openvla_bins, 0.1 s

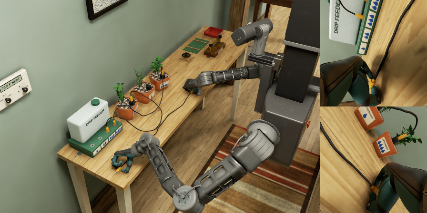R 197 -87 2082, 20 46 87, -85 -35 39, 12, tips 17 28 106, 17 67 108, 6 43 74, -10 40 66. L -198 307 1599, -35 93 10, 84 36 -40, 12, tips 17 -28 106, 18 -66 107, 7 -44 74, -10 -40 65. Base. Camera 1239, -2 -78 -63

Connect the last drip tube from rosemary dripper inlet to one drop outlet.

128 129 128 128 128 128 12 128 128 128 128 128 128 128 128 128 128 128 128 128 128 128 128 128 128 13 128 128 128 128 128 128 128 128 128 128 128 128 128 128 128
